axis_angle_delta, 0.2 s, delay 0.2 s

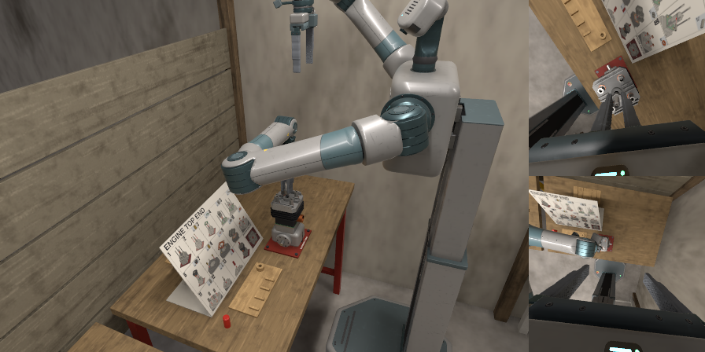R 438 -61 705, 0 0 -100, 0 -100 0, 128. L 465 70 262, 1 0 -100, 94 -35 1, 20. Base. Camera 50 1110 977, 38 -78 -50, -91 -40 -6

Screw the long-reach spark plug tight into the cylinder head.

right position: 0.0 0.0 0.0
left position: -0.1 -0.1 -1.0; gripper: 0.0
base: 0.0 0.0 0.0
